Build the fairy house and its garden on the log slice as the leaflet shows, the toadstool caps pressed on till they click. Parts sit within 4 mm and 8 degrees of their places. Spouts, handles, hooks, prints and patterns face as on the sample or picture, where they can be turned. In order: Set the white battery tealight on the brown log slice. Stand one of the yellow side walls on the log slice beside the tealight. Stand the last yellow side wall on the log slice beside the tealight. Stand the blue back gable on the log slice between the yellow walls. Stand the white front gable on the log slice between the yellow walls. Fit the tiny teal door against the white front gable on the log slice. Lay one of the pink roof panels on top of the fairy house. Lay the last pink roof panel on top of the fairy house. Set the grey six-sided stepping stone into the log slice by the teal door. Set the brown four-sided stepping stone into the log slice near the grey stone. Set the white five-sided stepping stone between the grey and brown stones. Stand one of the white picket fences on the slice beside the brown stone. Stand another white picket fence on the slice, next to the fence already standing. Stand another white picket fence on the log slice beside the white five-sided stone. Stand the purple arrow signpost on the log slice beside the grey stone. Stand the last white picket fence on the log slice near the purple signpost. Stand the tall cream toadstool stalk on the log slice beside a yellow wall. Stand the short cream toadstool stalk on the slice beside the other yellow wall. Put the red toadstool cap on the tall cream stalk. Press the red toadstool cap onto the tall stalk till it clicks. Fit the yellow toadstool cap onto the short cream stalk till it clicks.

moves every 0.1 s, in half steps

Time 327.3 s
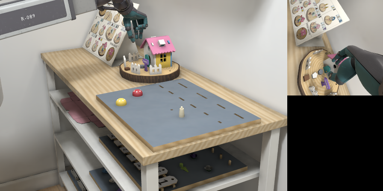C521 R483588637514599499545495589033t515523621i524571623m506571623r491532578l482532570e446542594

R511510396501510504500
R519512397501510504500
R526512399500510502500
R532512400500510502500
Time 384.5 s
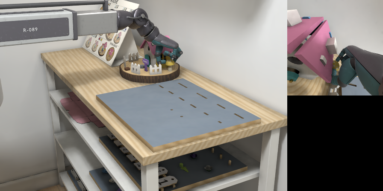C521 R516614624509600500598492518009t517526604i518569606m507532570r492529564l483531556e464564602

Rt500499500i500501500r499500500l499500500
Rr499500500l499500500
Rt500498500i500501500r500500499l501500500
Ri500501500r501500500l501500500
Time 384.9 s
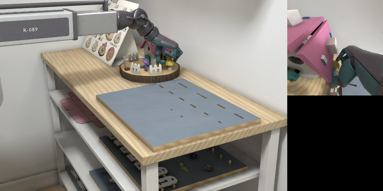C521 R516614624509600500598491518011t517525604i517571606m507532570r491529564l482531556e464564602

Rt499496501i499504500
Rt499496501i499505499m500501506r500500503l500501504
Rt500497501m500502509l500500506
Ri500501500m500502509r499502509l500500510
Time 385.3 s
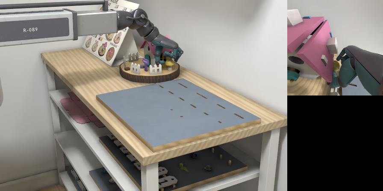C521 R516614624509600500598491518018t516521605i517576605m507533575r492529567l482531559e464564602

Rm500503508l500500506
Rm500502507r500501504l501500506
Rm500501506r500501503l500500504
Rr500501503l500501504
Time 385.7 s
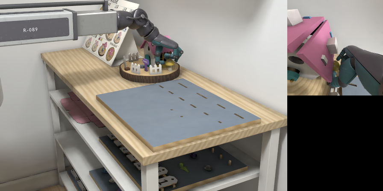C521 R516614624509600500598491518020t516521605i517576606m507536584r492530574l482531566e464564602

Rr500501503
R500498500l500501502
R500496500l500501502
R502492498
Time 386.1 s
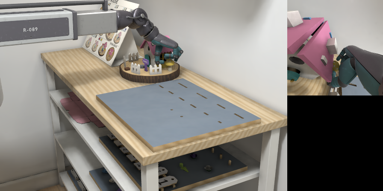C521 R516613624509600500598491518020t516521605i517575606m507536586r492531578l482532570e464564602

R504486497500500502500
R504482497499500504500
R504484497499500506500
R506488497501500506500
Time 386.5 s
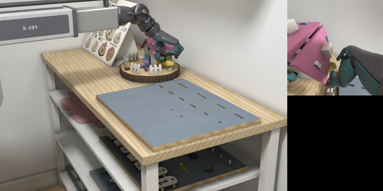C521 R516610624506600499598494518020t516521605i517575606m507536586r492531578l482532570e466560602

R506492497501500504500
hold
hold
R500498500t500501500i500499500
Rt501504499i501495500
